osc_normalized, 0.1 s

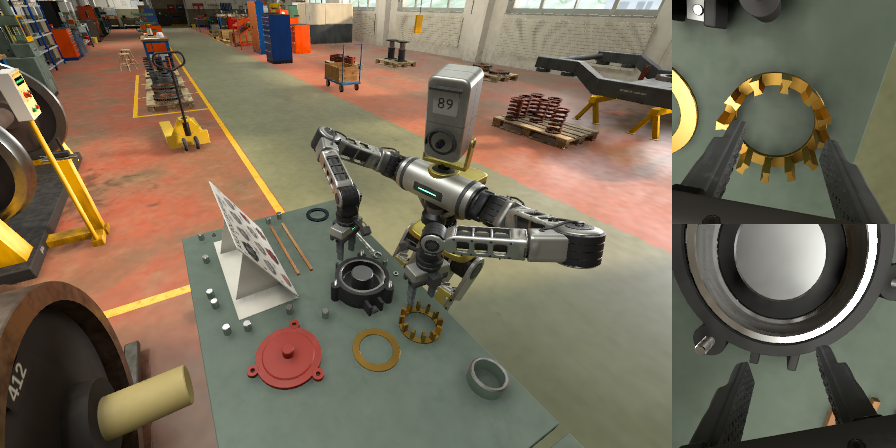R 416 -62 108, 0 1 -100, 97 25 0, 50. L 366 211 100, 0 1 -100, -97 25 1, 60. Base. Camera 931 532 774, -51 -64 -58, -78 62 0

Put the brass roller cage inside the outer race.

[0.009, -0.171, 0.000, 0.003, -0.004, -0.108, 0.28, 0.002, -0.013, -0.012, 0.002, 0.004, 0.010, -0.08, 0.000, 0.000, 0.000]
